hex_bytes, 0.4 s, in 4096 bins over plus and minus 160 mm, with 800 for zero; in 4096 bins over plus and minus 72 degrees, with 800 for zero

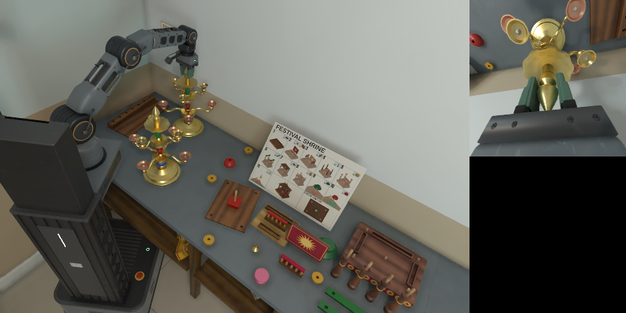R -158 780 1337, 0 100 0, -79 0 61, 31. Base. Camera 1879, 7 70 71, 100 -9 0

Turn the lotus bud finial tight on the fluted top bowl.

80280B803808806D58BD9800800801
